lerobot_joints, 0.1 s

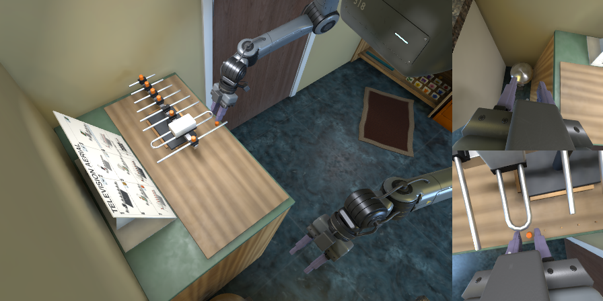R joints -25 14 5 102 -29 -51 19, 341 -298 77, 36 8 -93, 22 -98 0, 28. L joints -34 18 -2 123 4 -51 23, 371 317 207, 63 11 -77, 17 -99 0, 44. Torso joints 653. Base. Camera 642 371 967, -25 -48 -84, -91 42 4
{"right_j1.pos": -24.9, "right_j2.pos": 14.1, "right_j3.pos": 5.1, "right_j4.pos": 101.8, "right_j5.pos": -29.4, "right_j6.pos": -51.0, "right_j7.pos": 18.9, "right_grip.pos": 30, "left_j1.pos": -34.3, "left_j2.pos": 18.3, "left_j3.pos": -1.5, "left_j4.pos": 123.4, "left_j5.pos": 3.7, "left_j6.pos": -50.7, "left_j7.pos": 22.6, "left_grip.pos": 46, "t1.pos": 652.6, "forward.pos": 0.0, "left.pos": 0.0, "turn_left.pos": 0.0}

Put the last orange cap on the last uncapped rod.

{"right_j1.pos": -24.8, "right_j2.pos": 14.2, "right_j3.pos": 4.8, "right_j4.pos": 101.2, "right_j5.pos": -28.8, "right_j6.pos": -50.6, "right_j7.pos": 18.6, "right_grip.pos": 30, "left_j1.pos": -34.3, "left_j2.pos": 18.3, "left_j3.pos": -1.5, "left_j4.pos": 123.4, "left_j5.pos": 3.7, "left_j6.pos": -50.7, "left_j7.pos": 22.6, "left_grip.pos": 46, "t1.pos": 652.5, "forward.pos": 0.1, "left.pos": 0.0, "turn_left.pos": 0.0}
